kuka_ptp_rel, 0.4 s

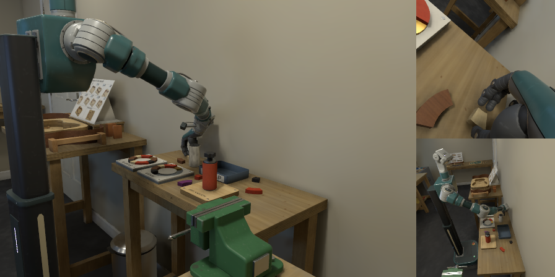R joints 60 18 -84 53 104 -44 -67, 617 15 23, 8 2 -100, 15 99 3, 30, tips 16 24 124, 24 69 125, 6 70 125, -10 40 66, -21 39 59. Torso joints 876. Camera -436 -1062 432, 72 66 -22, 68 -74 1

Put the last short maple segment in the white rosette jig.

PTP_REL {A1 -0.19, A2 -0.28, A3 0.14, A4 -0.51, A5 0.05, A6 0.00, A7 -0.36}
GRIP(28.3)
SET_thumb({thumb_x -0.5, thumb_y -3.1, thumb_z 1.3})
SET_index({index_x 0.0, index_y -1.1, index_z 0.9})
SET_middle({middle_x 0.0, middle_y -0.8, middle_z 1.3})
SET_ring({ring_x 0.0, ring_y -0.2, ring_z 2.0})
SET_little({little_x -0.4, little_y 0.0, little_z 2.0})
